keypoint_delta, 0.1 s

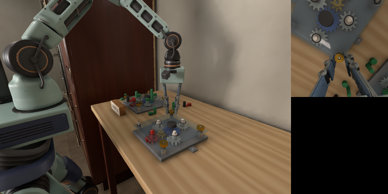R 105 267 609, 0 100 0, -98 0 19, 25. Base. Camera 332, -1 32 95, 100 4 0

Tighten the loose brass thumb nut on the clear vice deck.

R501498500485500487514500512 B500500500
